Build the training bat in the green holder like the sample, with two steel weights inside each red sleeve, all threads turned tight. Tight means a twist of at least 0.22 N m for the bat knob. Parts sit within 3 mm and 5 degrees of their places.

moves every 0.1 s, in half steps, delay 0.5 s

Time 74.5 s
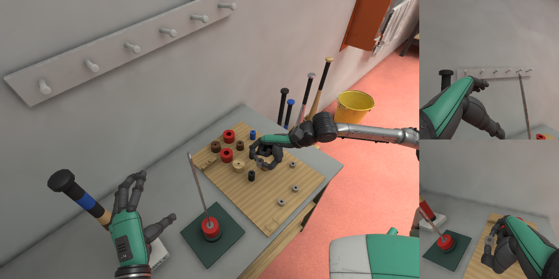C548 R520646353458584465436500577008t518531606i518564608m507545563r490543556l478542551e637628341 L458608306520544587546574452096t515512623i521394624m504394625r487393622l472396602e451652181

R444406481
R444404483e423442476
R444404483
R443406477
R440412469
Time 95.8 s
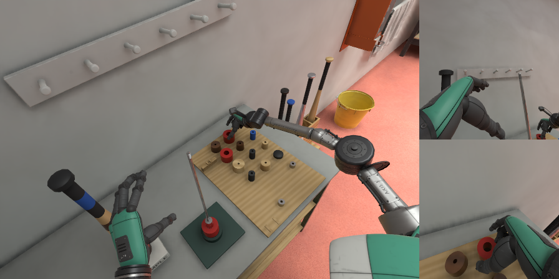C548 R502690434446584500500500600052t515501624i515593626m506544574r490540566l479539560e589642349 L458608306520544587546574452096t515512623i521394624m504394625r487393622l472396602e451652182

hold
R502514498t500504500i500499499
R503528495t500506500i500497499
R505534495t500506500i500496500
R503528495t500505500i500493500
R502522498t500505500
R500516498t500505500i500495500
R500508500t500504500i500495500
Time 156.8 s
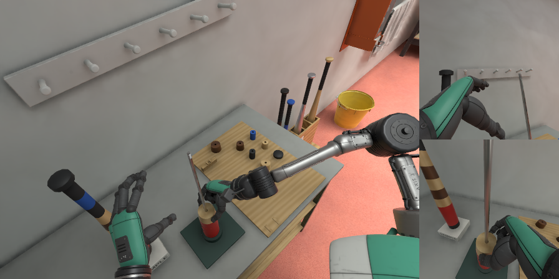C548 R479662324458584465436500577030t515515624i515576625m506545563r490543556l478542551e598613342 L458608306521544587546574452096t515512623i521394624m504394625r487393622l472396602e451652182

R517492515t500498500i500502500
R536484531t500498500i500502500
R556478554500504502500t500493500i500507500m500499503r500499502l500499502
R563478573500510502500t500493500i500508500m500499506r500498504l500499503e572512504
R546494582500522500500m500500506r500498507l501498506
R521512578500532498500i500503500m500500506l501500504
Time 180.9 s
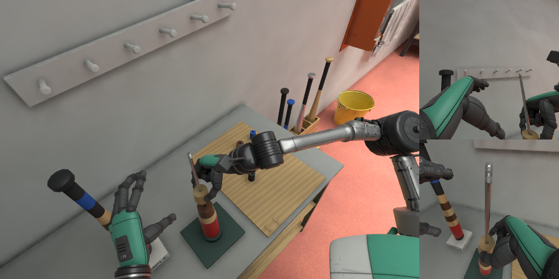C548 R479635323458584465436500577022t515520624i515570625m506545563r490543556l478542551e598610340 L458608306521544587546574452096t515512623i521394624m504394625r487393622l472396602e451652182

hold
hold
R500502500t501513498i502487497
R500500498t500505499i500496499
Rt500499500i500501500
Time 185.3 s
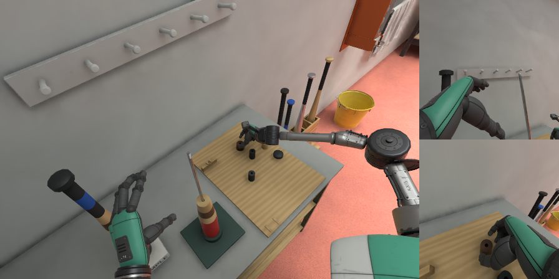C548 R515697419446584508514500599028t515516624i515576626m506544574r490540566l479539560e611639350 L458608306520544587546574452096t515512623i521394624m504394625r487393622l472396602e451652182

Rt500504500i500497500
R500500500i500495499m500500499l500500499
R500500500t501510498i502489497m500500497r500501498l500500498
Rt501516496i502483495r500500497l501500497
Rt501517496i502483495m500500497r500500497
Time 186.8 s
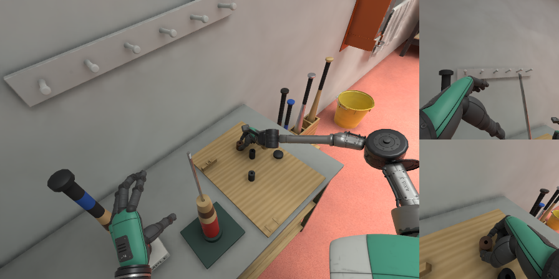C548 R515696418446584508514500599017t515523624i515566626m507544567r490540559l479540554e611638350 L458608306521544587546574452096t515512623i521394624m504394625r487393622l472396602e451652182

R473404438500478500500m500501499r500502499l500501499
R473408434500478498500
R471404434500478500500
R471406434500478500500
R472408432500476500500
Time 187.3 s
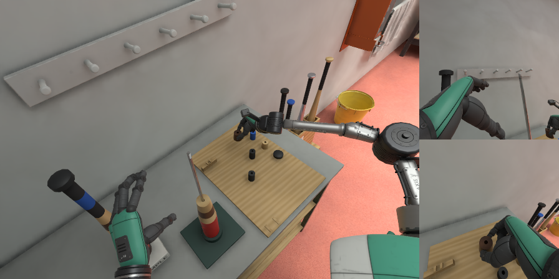C548 R511669409445584502504500600017t515523624i515566626m507544563r490541557l478541551e615629348 L458608306520544587546575452096t515512623i521394624m504394625r487393622l472396602e451652182

R470406432500476500500
R471408434500476500500
R471406434500478500500e475464486
R471408434500478500500e473460482
R471404434500478500500
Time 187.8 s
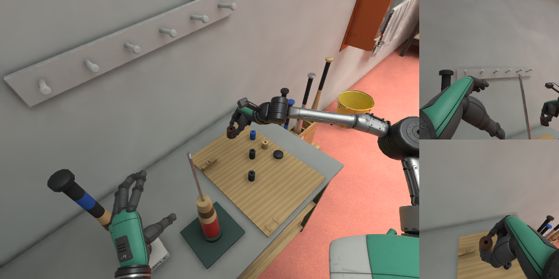C548 R503645391446584492484500599017t515523624i515566626m507545562r490543556l478542551e614621345 L458608306521544587546574452096t515512623i521394624m504394625r487393622l472396602e451652182

R471406434498478500500
R471408434498478500500
R471408434500476500500
R471408434500476500500
R470406432500478500500
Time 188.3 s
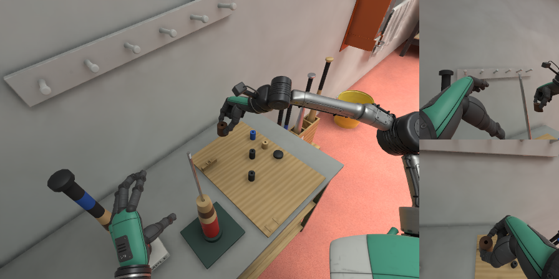C548 R496621374449584481465499594017t515523624i515566626m507545562r490543556l478542551e607613342 L458608306520544587546574452096t515512623i521394624m504394625r487393622l472396602e451652182

R470408430500480500500
R469414424500480500500
R470426416500484500500
R473440411500488502500
R481458420
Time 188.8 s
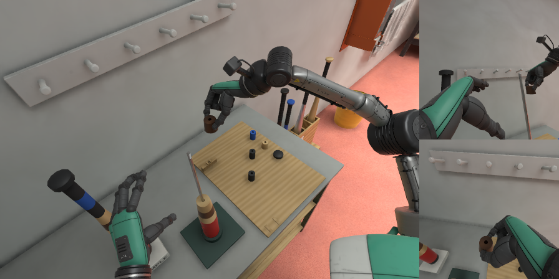C548 R488598356454584471447500585017t515523624i515566626m507545562r490543556l478542551e594604335 L458608306520544587546574452096t515512623i521394624m504394625r487393622l472396602e451652182

R488476439
R494488464500500500500
R498496486
hold
R500500500
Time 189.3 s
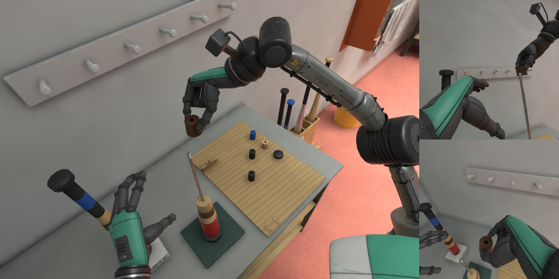C548 R481581335458584465436500577017t515523624i515566626m507545562r490543556l478542551e582596323 L458608306521544587546574452096t515512623i521394624m504394625r487393622l472396602e451652182

hold
hold
Rt500518495
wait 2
R499498484
R499498468
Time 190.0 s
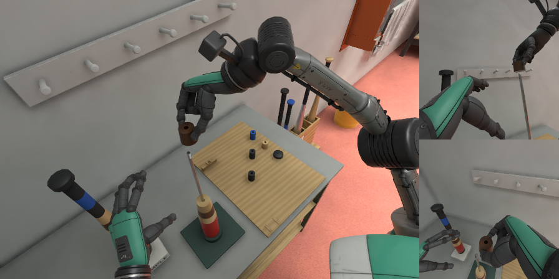C548 R480579330458584465436500577017t515523624i515566626m507545562r490543556l478542551e581595321 L458608306520544587546574452096t515512623i521394624m504394625r487393622l472396602e451652182

R498498462
R499498468e507490491
R501502480
R500508490
R502512498
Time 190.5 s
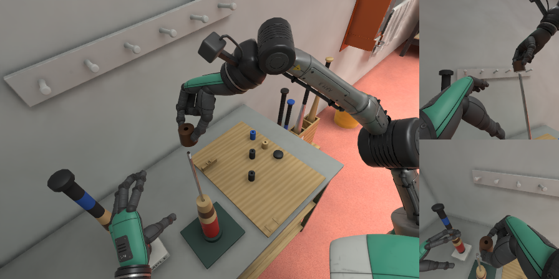C548 R480579328458584465436500577017t514523624i515566626m507545562r490543556l478542551e581595321 L458608306521544587546574452096t515512623i521394624m504394625r487393622l472396602e451652182

R500514500
R500514502
R500514500
hold
R502502500
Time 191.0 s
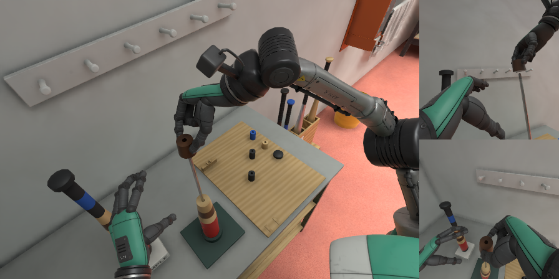C548 R480580323458584465436500577017t514523624i515566626m507545562r490543556l478542551e583594321 L458608306521544587546574452096t515512623i521394624m504394625r487393622l472396602e451652182

hold
hold
R502522500t502518496
R502550500
R500580502
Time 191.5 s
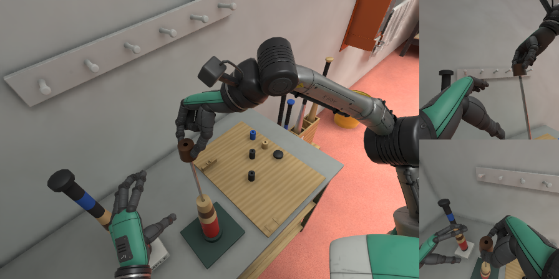C548 R480583323458584465436500577017t514523624i515566626m507545562r490543556l478542551e585595323 L458608306521544587546574452096t515512623i521394624m504394625r487393622l472396602e451652182

R500598502
R502610500e539532540
R502612500e536530535
R502610500e528532532
R502610500e523532529
R502604500e518528523
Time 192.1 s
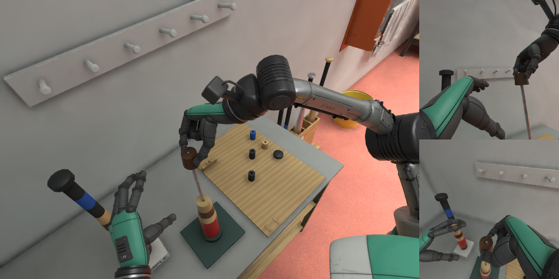C548 R480595323458584465436500577017t514523624i515566626m507545562r490543556l478542551e590599330 L458608306521544587546574452096t515512623i521394624m504394625r487393622l472396602e451652182

R502594500e513524518
R502566498
R502542498
R500516500
hold
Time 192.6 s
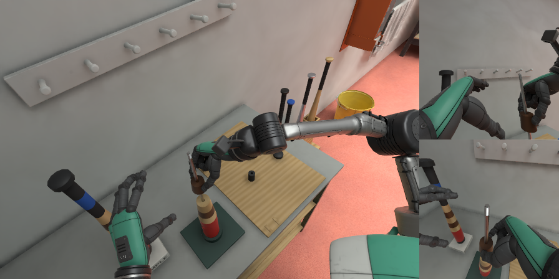C548 R480624323458584465436500577017t514523624i515566626m507545562r490543556l478542551e598607338 L458608306521544587546574452096t515512623i521394624m504394625r487393622l472396602e451652182

R500504500
hold
hold
hold
R500502500t501511498i502489497
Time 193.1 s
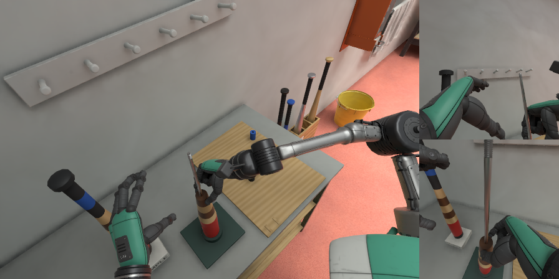C548 R480636323458584466436500577017t515523624i515567626m507545562r490543556l478542551e599610340 L458608306520544587546574452096t515512623i521394624m504394625r487393622l472396602e451652182

R500500500t500502500i500498500
Rt500499500i500501500
R502498502t500499500i500501500
R518492513t500498500i500502500
R537484530t500498500i500502500
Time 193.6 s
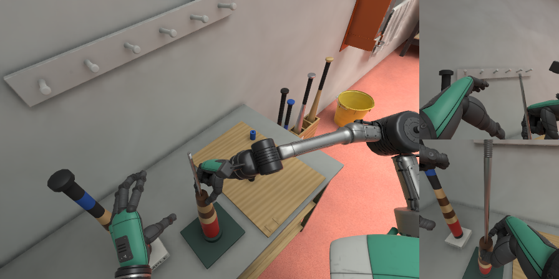C548 R480636323458584466436500577017t515523624i515567626m507545562r490543556l478542551e599610340 L458608306521544587546574452096t515512623i521394624m504394625r487393622l472396602e451652182

R560480553t499493500i500508500m500499503r500499502l500499502
R572488569500502500500t499492500i500510500m500498507r500499504l500499503e573524512
R572510581500504500500t500496500m500498507r500497505l501498506e573532512
R564532583500506500500i500503500m499500506r500499506l500499504e569538511
R555550584500508500500m499501505l500500502e560544510
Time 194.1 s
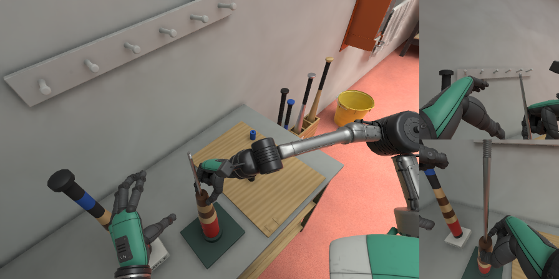C548 R482635325458584466436500577021t515521625i515569626m507545562r490543556l478542551e602611340 L458608306521544587546574452096t515512623i521394624m504394625r487393622l472396602e451652182

R550558583500510500500r500501503l500500502e554544507
R548562583500510500500m500500502r500500502e549542504
R550560581500510500500r500500502
R550562581500508498500m500500501l501500501
R548562583500508498500l501500501
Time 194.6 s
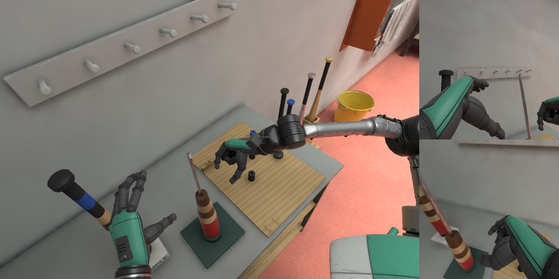C548 R499637344457584467439500579032t515515625i515579626m506543571r490540563l478540556e620620344 L458608306521544587546574452096t515512623i521394624m504394625r487393622l472396602e451652182

R548562583500510500500
R548562583500510502500r500499500l500499501
R550562581500510500500e527526493
R550562581500510500500e521520494
R548560581500510500500
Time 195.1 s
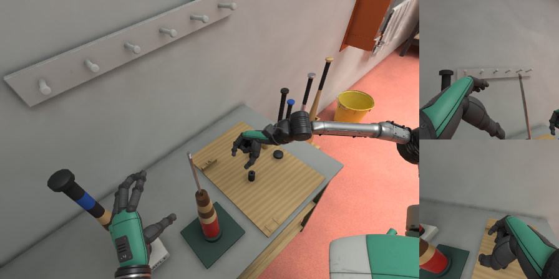C548 R512654365455584470446500584032t515515625i515579626m506543574r490541566l479540558e631630344 L458608306521544587546574452096t515512623i521394624m504394625r487393622l472396602e451653182

R548562583500510500500
R549562585500510500500
R549560585502508500500
R551554585502506500500
R548548583500504500500
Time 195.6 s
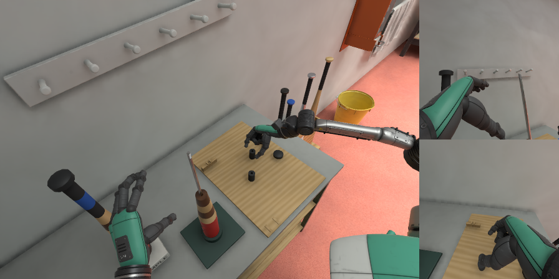C548 R524670387452584474453500588032t515515625i515579626m506544574r490540566l478539559e638638343 L458608306520544587546574452096t515512623i521394624m504394625r487393622l472396602e451652182

R540538570500504500500
R529528552
R519514531
R509504515
R503500504
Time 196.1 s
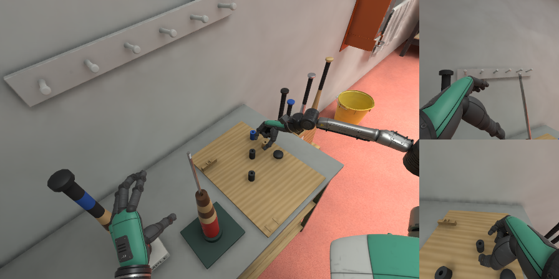C548 R537685409450584477459500591032t515515625i515579626m506544574r490540566l478539559e637643344 L458608306520544587546574452096t515512623i521394624m504394625r487393622l472396602e451652182

R500500500
hold
hold
hold
hold
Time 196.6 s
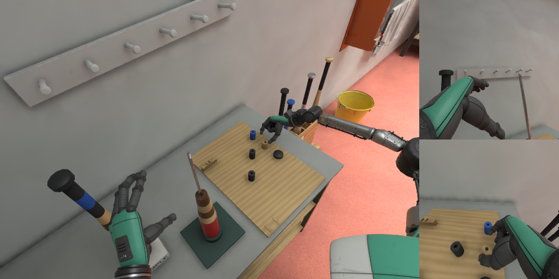C548 R543690418450584478460500592032t515515625i515579626m506544574r490540566l478539559e635645345 L458608306520544587546574452096t515512623i521394624m504394625r487393622l472396602e451652182

hold
R502518498t500505500i500493500
R504536497
R503544495t500505500i500492500e498506502
R502536498t500505499i500492499
R502528498i500492499
R502522498t500504500i500493500
Rt500503500i500495500
R500504500t500503501i501494500
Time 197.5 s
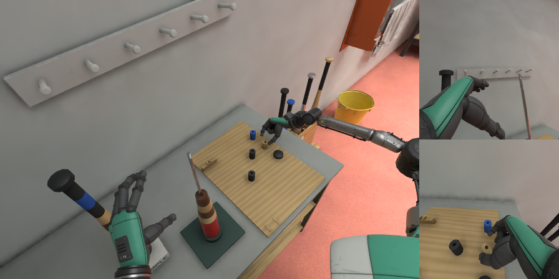C548 R543695418450584478460500592025t515519625i515574626m506544574r490540566l478539559e635646345 L458608306521544587546574452096t515512623i521394624m504394625r487393622l472396602e451652182

Rt500502500i501496499
Rt500509498i501490497m500500498r500501499l500501499
Rt501516496i502485495m500500497r500500497l501500497
Rt501518495i502484494m500500497l501501497
Rt501519495i503482494m500500497r500500497
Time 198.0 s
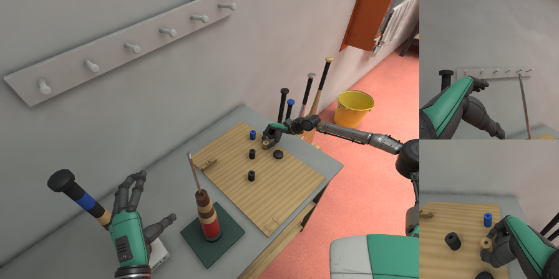C548 R544701418450584478460500592015t515524625i515564626m506544574r490540566l478539559e635647345 L458608306520544587546574452096t515512623i521394624m504394625r487393622l472396602e451652182

Rm500500497r500500497l501501498
Rt501518495m500500497r500500497l500500498
Rm500500497r500500497l500500498
R500496500
R500474500m500500497r500501497l500501498
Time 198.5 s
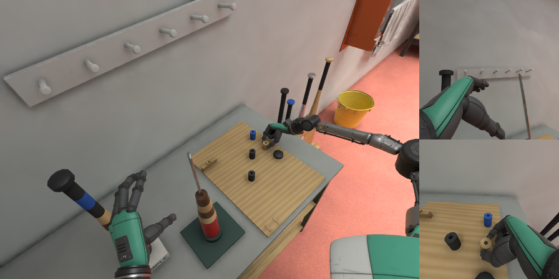C548 R544701418450584478460500592013t515525624i515562625m506544571r490540563l479540556e635647345 L458608306521544587546574452096t515512623i521394624m504394625r487393622l472396602e451652182

R498448498
R494416491m500500497l500501498
R487398482500498500500t502518495r499501499
R477392469500496500500
R466398457500494500500m500501499r500501499l500501499e501466496
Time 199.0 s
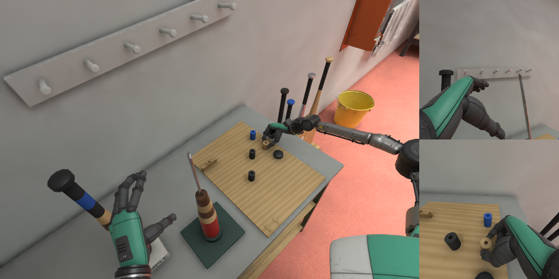C548 R544699418450584478460500592013t515525624i516562626m506544566r490540559l479540553e635647345 L458608306521544587546574452096t515512623i521394624m504394625r487393622l472396602e451652182

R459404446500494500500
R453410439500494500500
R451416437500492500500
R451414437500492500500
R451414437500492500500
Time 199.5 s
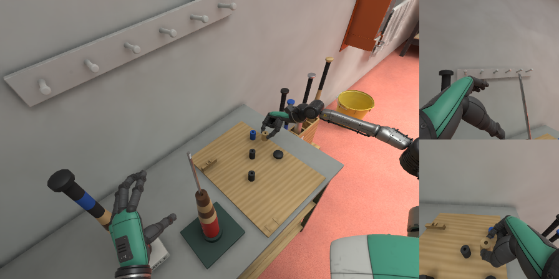C548 R539676412451584477458500591013t515525624i516562626m506544563r490542557l478542551e636640344 L458608306521544587546574452096t515512623i521394624m504394625r487393622l472396602e451652182

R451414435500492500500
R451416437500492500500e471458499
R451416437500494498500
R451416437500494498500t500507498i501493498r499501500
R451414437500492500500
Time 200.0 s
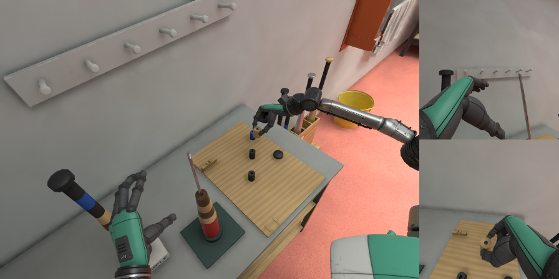C548 R526653396452584474453500588013t515525624i516562626m506545563r490542556l478542551e633633344 L458608306521544587546574452096t515512623i521394624m504394625r487393622l472396602e451652182

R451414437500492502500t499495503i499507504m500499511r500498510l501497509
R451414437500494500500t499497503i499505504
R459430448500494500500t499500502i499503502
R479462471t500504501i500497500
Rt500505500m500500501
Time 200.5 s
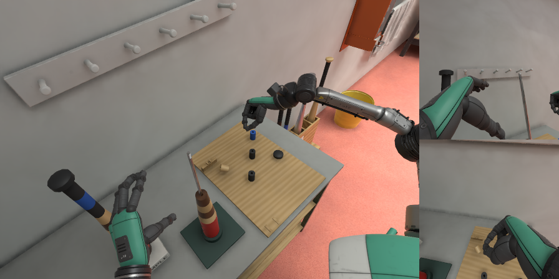C548 R514631380454584471447500585000t516537621i518549622m506545563r490543556l478542551e624622344 L458608306520544587546574452096t515512623i521394624m504394625r487393622l472396602e451653182

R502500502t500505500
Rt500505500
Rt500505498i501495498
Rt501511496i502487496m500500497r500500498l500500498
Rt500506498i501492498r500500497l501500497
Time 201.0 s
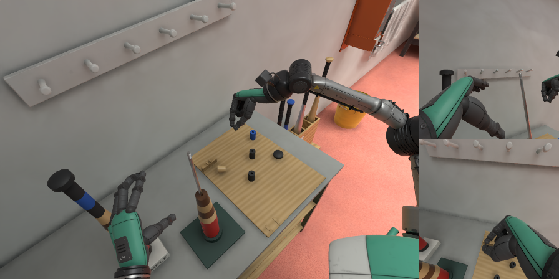C548 R506618370455584470444500583000t515538625i517552626m506544574r490540566l479539560e616616342 L458608306521544587546574452096t515512623i521394624m504394625r487393622l472396602e451653182

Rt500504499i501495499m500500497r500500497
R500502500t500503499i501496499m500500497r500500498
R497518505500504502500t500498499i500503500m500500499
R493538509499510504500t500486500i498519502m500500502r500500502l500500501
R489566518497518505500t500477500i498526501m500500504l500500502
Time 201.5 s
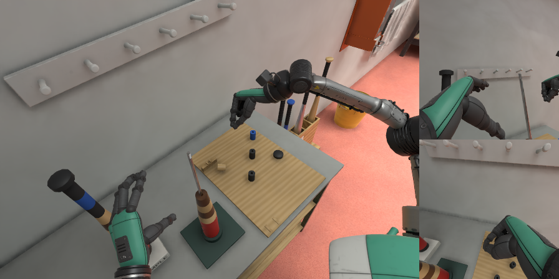C548 R506618370455584470444500583000t515540624i517551625m506544572r490540564l479539558e616616342 L458608306520544587546574452096t515512623i521394624m504394625r487393622l472396602e451653182

R486588523497524507500t500479500i498526500m500500504r500500502
R482600525497526509500t500488500r500500502l500500502
R482604525498528511500i500506498e509520507
R482602525497528509500
R482602525497528509500
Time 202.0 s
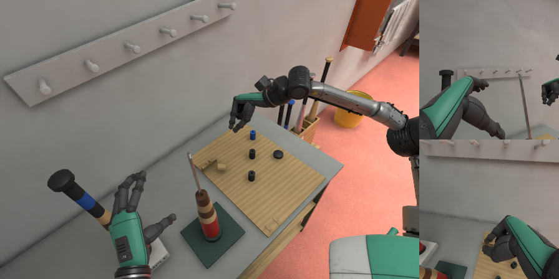C548 R504625372451583472450499586013t515527625i515565628m506544572r490540564l479539558e617618343 L458608306521544587546574452096t515512623i521394624m504394625r487393622l472396602e451653182

R480602526497528509500
R480602526495528509500
R482602525496528511500
R482602525498526511500
R483602521499522508500e467532512
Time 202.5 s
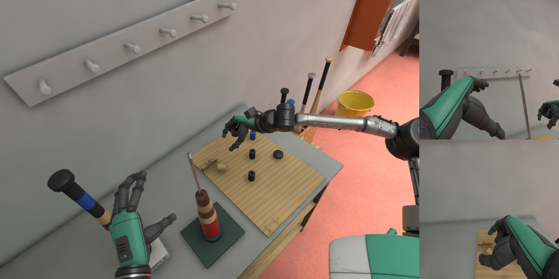C548 R499651379440578484472498596032t515515625i515579625m506544574r490540566l479539560e619624346 L458608306520544587546574452096t515512623i521394624m504394625r487393622l472396602e451653182

R488598516499518506500
R493580509499512504500
R499558504
R500530500
R500512500
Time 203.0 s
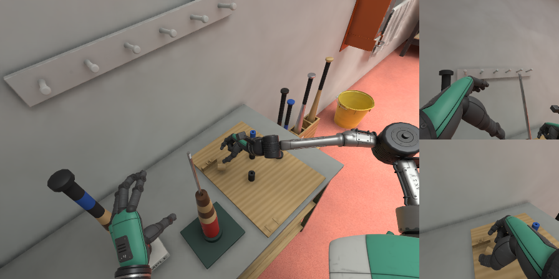C548 R494678386432573496494499600032t515515625i515579625m506544574r490540566l479539560e612633349 L458608306520544587546574452096t515512623i521394624m504394625r487393622l472396602e451653182

hold
R500500500
hold
hold
hold
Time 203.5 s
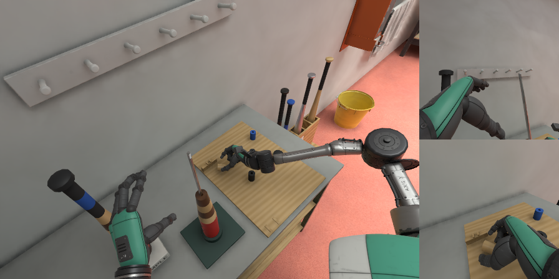C548 R493691388430572499499500600032t515515625i515579625m506544574r490540566l479539560e609638350 L458608306520544587546574452096t515512623i521394624m504394625r487393622l472396602e451653182

R501520504500506500500t500507500i500495500
R502542510500510500500
R502552512500508500500t500507500i500495500
R502544512500504500500t500505500i500495500
R501534506t500505500
R500524502t500505500i500495500
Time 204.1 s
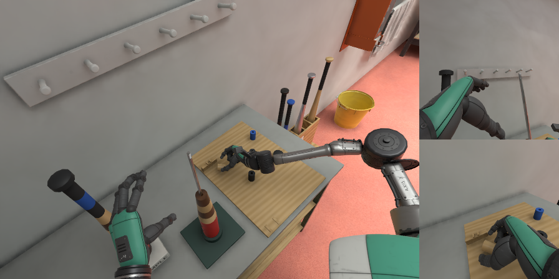C548 R493692388430572500500500600029t515516625i515578625m506544574r490540566l479539560e608639350 L458608306520544587546574452096t515512623i521394624m504394625r487393622l472396602e451653182

R500512498t500505500i500495500e492498499
Rt500505500i500495500e494492499
Rt500501500i500498500
R502502500t501506498i501494498m500500499r500500499l500500499
Rt501513496i501488497m500500497r500500497l500500497
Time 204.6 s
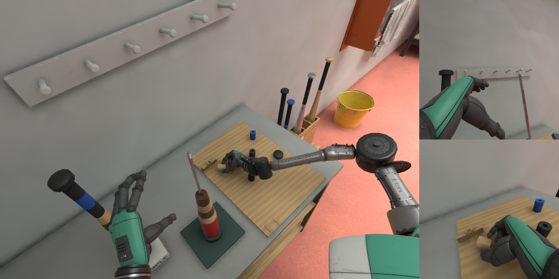C548 R493703390431572503504500600016t515526625i515570625m506544574r490540566l479539560e606644351 L458608306520544587546574452096t515512623i521394624m504394625r487393622l472396602e451653182

Rt502518494i502484495
Rm500500497r500500497l501500497
Ri502483495m500500497r500500497
Rm500500497r500500497l501501498
Rm500500497r500500497l500500498
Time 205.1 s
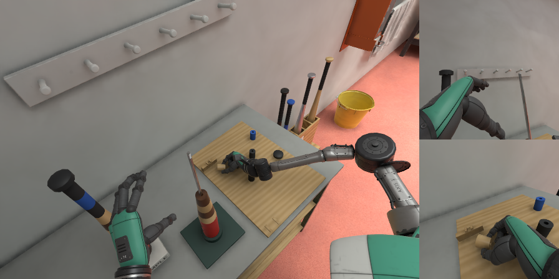C548 R493704390431572503504500600012t515528624i515567625m506544573r490540565l479539558e605643351 L458608306521544587546574452096t515512623i521394624m504394625r487393622l472396602e451652182

hold
Rm500500497r500501497l500500498
hold
Rt501516495m500500497l500501498
hold
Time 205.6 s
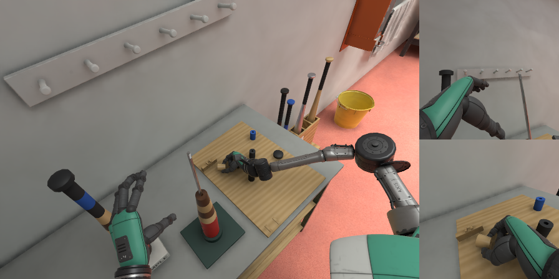C548 R493704390431572503504500600011t515529624i515567625m507544568r490540559l479539554e605643351 L458608306520544587546574452096t515512623i521394624m504394625r487393622l472396602e451652182

Ri503483495m500501498r499501499l500501499
hold
R500494500
R500474500r500502499l500501499
R500448500
R500420498501498494500
R499410496504496487500
